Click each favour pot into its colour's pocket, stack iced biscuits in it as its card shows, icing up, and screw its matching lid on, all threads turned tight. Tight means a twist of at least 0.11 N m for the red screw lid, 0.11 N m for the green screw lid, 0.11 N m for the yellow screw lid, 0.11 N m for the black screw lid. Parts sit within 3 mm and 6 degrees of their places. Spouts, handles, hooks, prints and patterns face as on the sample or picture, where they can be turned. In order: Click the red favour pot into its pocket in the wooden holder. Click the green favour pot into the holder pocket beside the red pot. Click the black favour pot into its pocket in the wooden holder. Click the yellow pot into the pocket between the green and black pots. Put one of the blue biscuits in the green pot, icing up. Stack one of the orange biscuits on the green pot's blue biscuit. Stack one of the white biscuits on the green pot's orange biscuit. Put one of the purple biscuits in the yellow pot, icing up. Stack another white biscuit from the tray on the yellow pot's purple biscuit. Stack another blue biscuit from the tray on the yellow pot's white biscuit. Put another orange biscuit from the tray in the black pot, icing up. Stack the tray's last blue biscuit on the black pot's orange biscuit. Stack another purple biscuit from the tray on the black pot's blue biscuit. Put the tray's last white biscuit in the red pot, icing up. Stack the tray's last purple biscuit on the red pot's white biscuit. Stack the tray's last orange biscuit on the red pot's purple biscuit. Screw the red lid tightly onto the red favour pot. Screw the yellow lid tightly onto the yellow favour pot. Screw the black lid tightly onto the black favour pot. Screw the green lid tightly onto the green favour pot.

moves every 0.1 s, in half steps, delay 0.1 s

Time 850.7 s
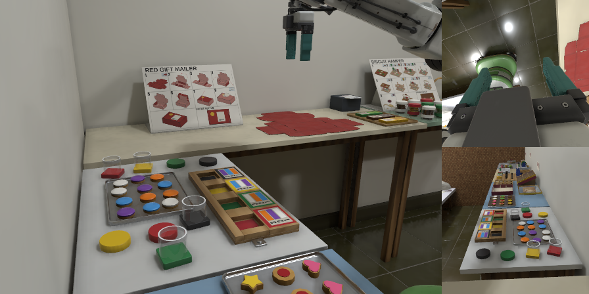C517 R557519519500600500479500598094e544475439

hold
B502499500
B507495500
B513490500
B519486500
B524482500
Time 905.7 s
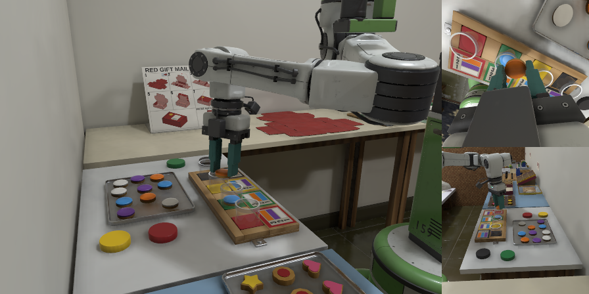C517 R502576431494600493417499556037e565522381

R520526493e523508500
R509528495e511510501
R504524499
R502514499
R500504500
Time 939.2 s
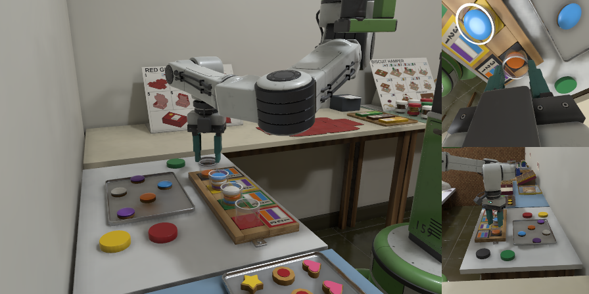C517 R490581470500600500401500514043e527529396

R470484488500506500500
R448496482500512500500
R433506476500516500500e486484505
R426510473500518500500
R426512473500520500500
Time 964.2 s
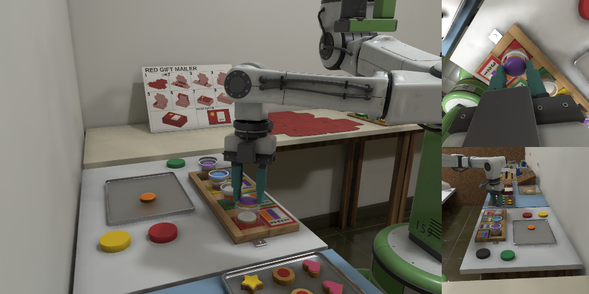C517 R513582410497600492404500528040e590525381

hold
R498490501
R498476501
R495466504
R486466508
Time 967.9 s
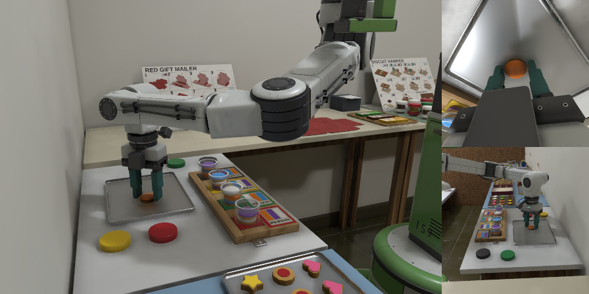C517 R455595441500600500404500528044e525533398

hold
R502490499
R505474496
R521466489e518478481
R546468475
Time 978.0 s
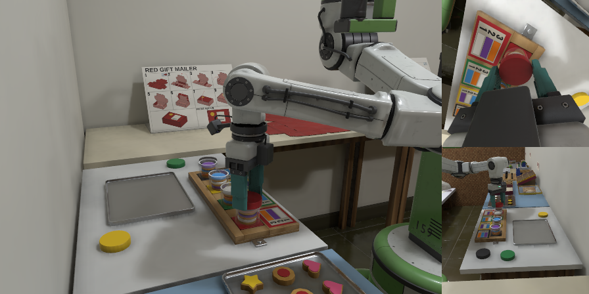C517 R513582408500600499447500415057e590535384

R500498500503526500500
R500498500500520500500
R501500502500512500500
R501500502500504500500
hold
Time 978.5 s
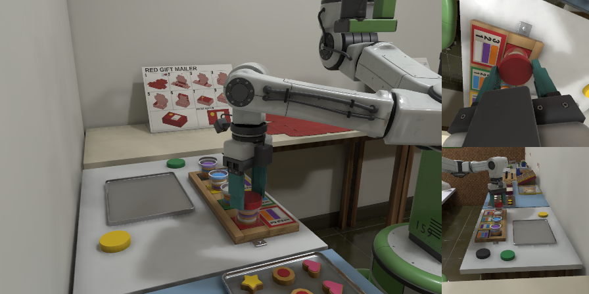C517 R513582408500600500433500426057e591534383

hold
R500500500500502500500
R500500500500508500500
R500500500500514500500
R500498500500514500500
R500498500500510500500
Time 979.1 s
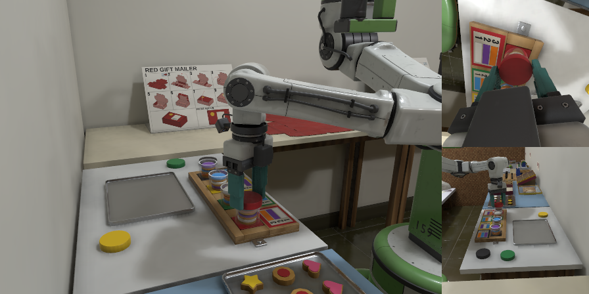C517 R513582408500600500429500430057e591534383

hold
R500500500500502500500
hold
hold
R501500502500502500500
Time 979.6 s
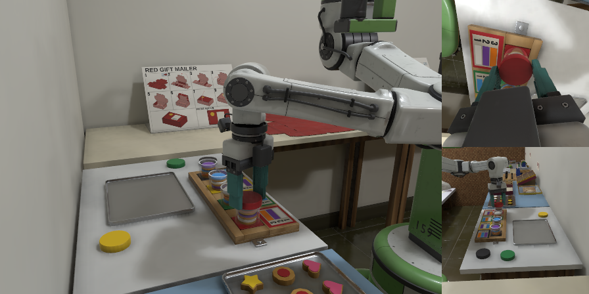C517 R513582408500600500426500433057e591534383

R501500502500508500500
R500500500500514500500
R500498500500514500500
R500498500500510500500
hold
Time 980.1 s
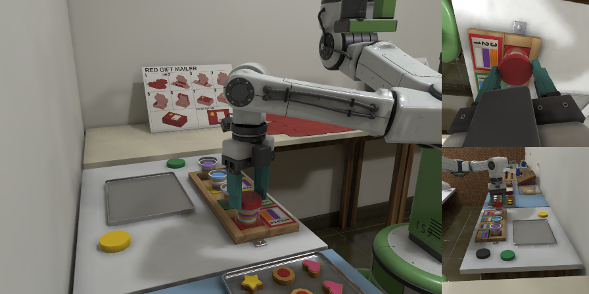C517 R513582408500600500420500439057e591533383

R500500500
hold
hold
R500500500498500501506
hold
hold
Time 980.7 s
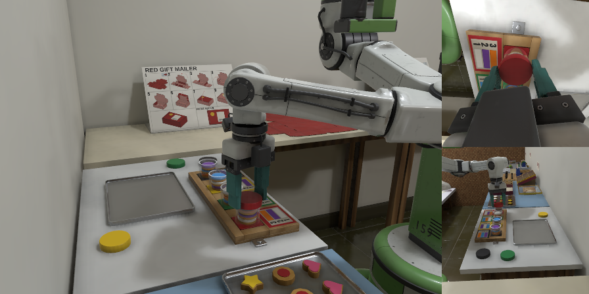C517 R513582408500600500419499441057e591533383

hold
hold
hold
R500498500500494500500
R500498500500480500500
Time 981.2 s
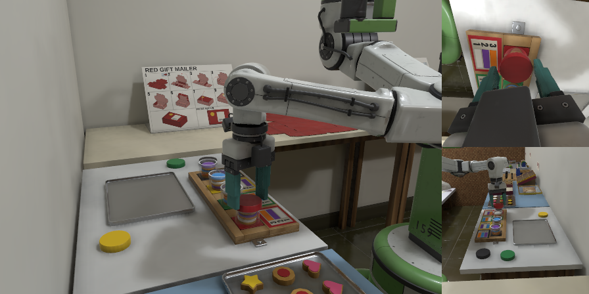C517 R513582408500600499420499441063e591533383

R500500500499468498500
R500500500499458498500
R498500501500460500500e498508501
R500500500500474500500
R500498500500488500500
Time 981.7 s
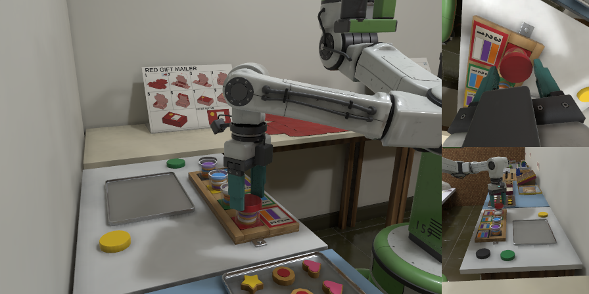C517 R513582408500600499441500419063e590535384

R500498500
hold
hold
R501500502500500500492
hold
R500500500
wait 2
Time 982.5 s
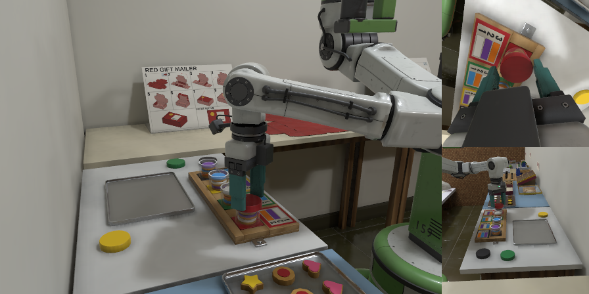C517 R513582408500600499444500417063e590536384

hold
R501498502500506500500
R500498500500520500500
R500500500500540500500
R500500500500562500500
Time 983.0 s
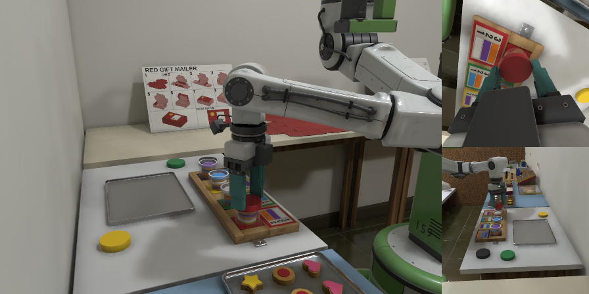C517 R513582408500600499439500421057e590535384

R500500500500578500500
R500500500500584500500
R500500500500586500500
R500500500500586500500
R500500500500584500500
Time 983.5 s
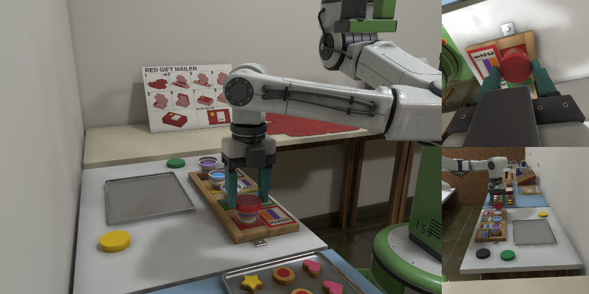C517 R513582408500600499402500478057e591532383

R500500500500584500500
R500500500500584500500
R500500500500586500500
R500500500500586500500
R501500502500584500500
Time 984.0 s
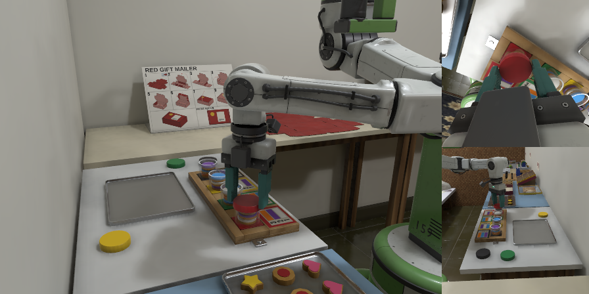C517 R513582408499600500416499554057e591528382

R501500502499584498500
R500500500499586498500
R500500500502586499500
R500498500500586500500
R501498502500584500500
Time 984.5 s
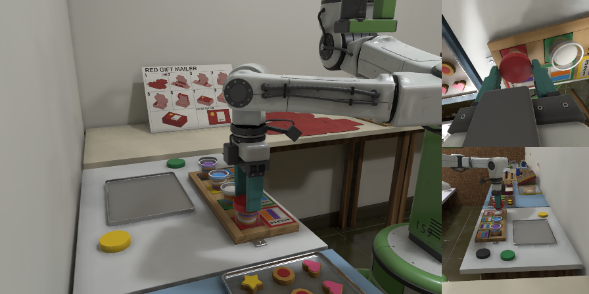C517 R513583408500600501479499598057e591525381

R501498502500584500500
R501498502500586500500
R500498500500586500500
R500498500500586500500
R500498500500584500500
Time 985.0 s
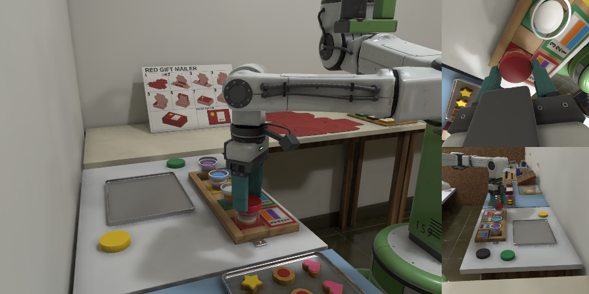C517 R513583408500600501554500584057e591522381

R500498500500584500500
R500498500500586500500
R500498500500586500500
R500498500500584500500
R500498500500584500500
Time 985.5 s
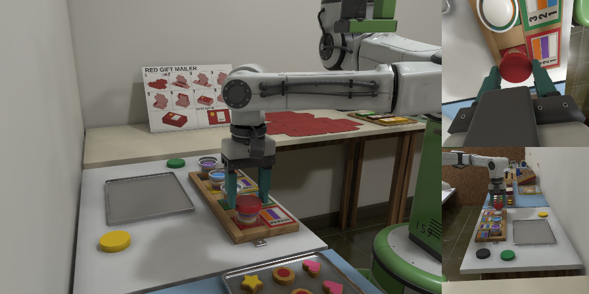C517 R513583408500600501598500521057e590519380

R500498500500586500500
R500498500500586500500
R500498500500584500500
R500498500500584500500
R500498500500576500500
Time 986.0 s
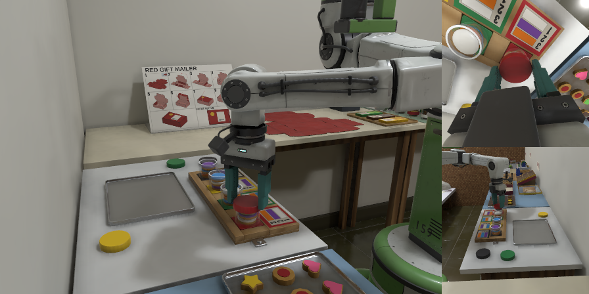C517 R513583408501600500584500445057e590517380

R500498500500560500500
R500498500500544500500
R500498500500530500500
R500498500500518500500
hold
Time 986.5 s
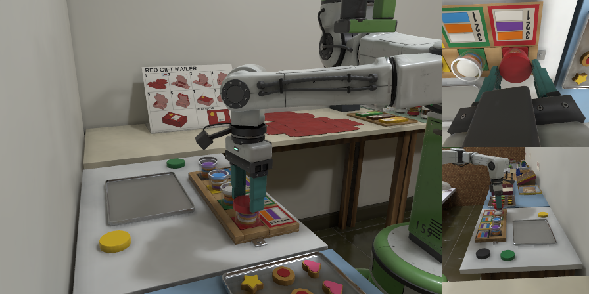C517 R513583408501600500546500411057e589516380

hold
R500498500498500501506
hold
hold
hold
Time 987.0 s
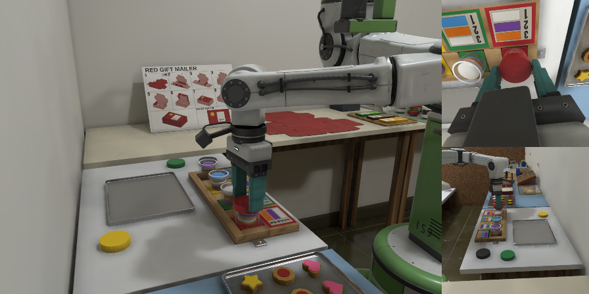C517 R513583408500600500543500410057e589516380

hold
R501500502500490500500
R501500502500474500500
R500500500500452500500
R500500500500428500500
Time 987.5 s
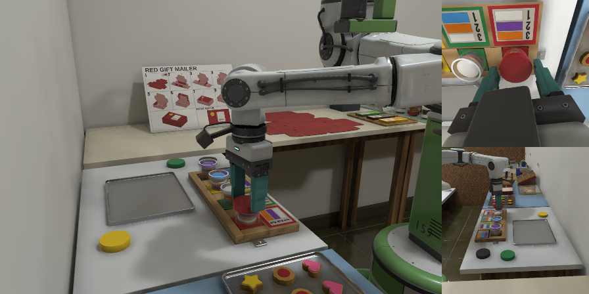C517 R513583408500600500551500414063e590516380

R502498499500410500500
R500498500500398500500
R500500500500390500500e500516503
R500500500498388501500
R500500500498390501500
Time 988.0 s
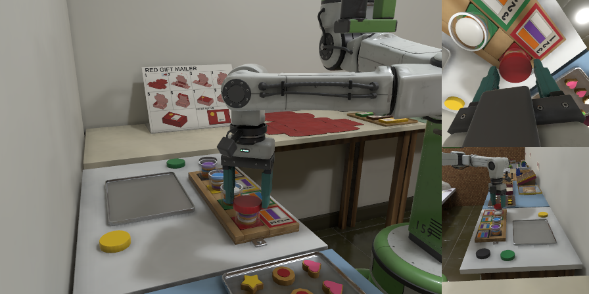C517 R513583408500600500598500480063e590521381

R501500502500390500500
R501498502502390499500e500518503
R500498500500390500500
R500500500500388500500
R500500500500388500500
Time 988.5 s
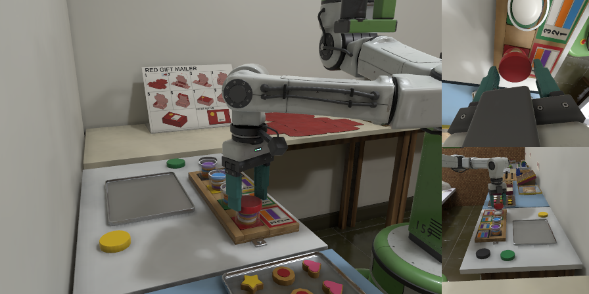C517 R513583408500600500568500573063e591527382

R500500500500390500500e499522506
R498500501500390500500
R500500500500390500500
R500500500500388500500e498500501
R501498502500388500500e500488497
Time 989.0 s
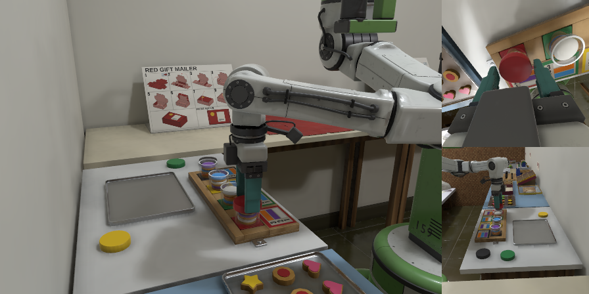C517 R513583408500600501473499596063e591534383

R501498502500390500500
R500500500500390500500e501506502
R500500500500390500500e500490497
R500500500500400500500
R500498500500416500500e500510503
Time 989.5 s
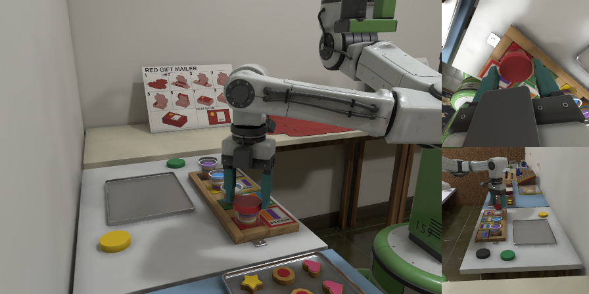C517 R513583408500600500404500527063e591533383

R500498500500436500500
R500500500500452500500e498502501
R498500501501470502500e502492499
hold
R501500502500498500500
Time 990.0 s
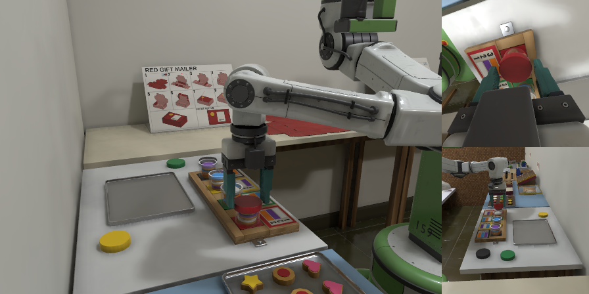C517 R512583408499600500404499472063e591534383

hold
R500500500500500500492
hold
hold
hold
hold
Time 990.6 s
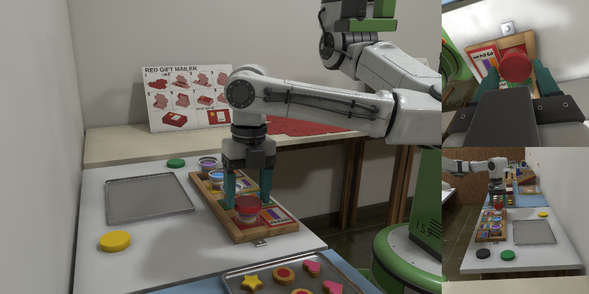C517 R513583408499600500404499471060e591534383

hold
hold
R500498500500510500500
R500498500500526500500
R500500500500548500500
R500500500500568500500
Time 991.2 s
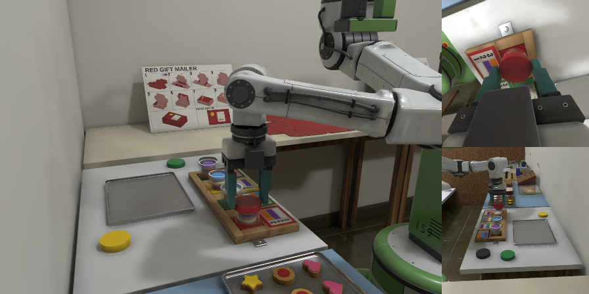C517 R513583408499600500402499479057e591533383

R500500500500580500500
R500498500499584498500
R500498500499586498500
R500498500500586500500
R500500500500586500500
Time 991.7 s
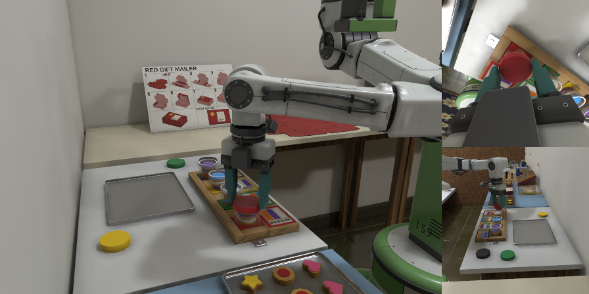C517 R513583408500600500413500549058e591530382

R500498500500584500500
R501498502500584500500
R501498502500586500500
R501498502500586500500
R500498500500586500500
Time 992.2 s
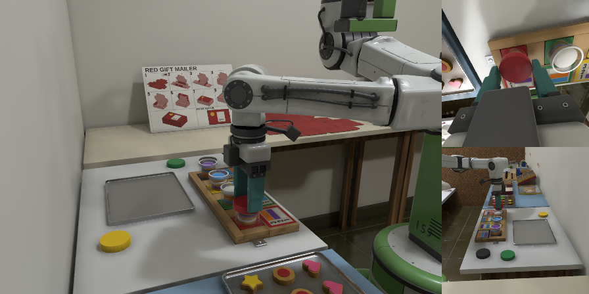C517 R513583408500600500473500596057e591526381

R500498500500584500500
R500498500500584500500
R500498500500586500500
R501498502500586500500
R501498502500584500500
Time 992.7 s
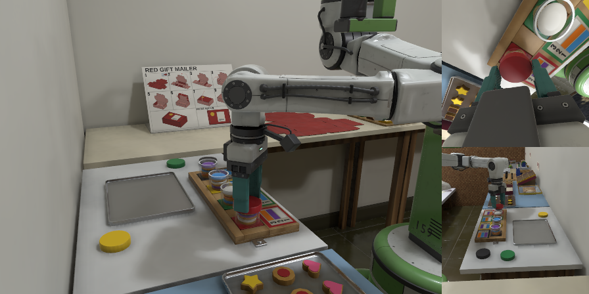C517 R513583408500600500549500587057e590523381

R501498502500584500500
R500498500500580500500
R500498500500572500500
R500498500500562500500
R500498500500552500500
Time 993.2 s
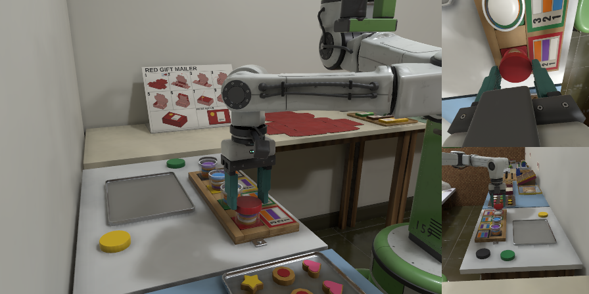C517 R513583408500600500595500531057e590520380

R500498500500548500500
R500498500500546500500
R500498500500546500500
R500498500500546500500
R500498500500546500500
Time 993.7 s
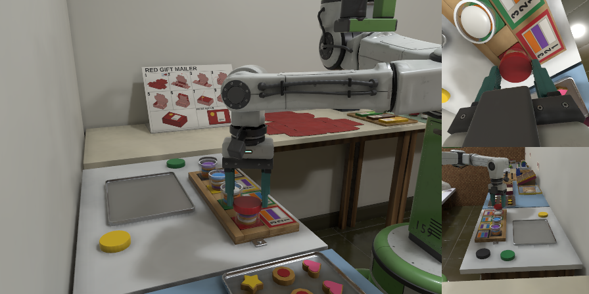C517 R513583408500600500599500485057e590518380

R500498500500546500500
R500498500500544500500
R500498500500540500500
R502498499500524500500
R500500500500496500500
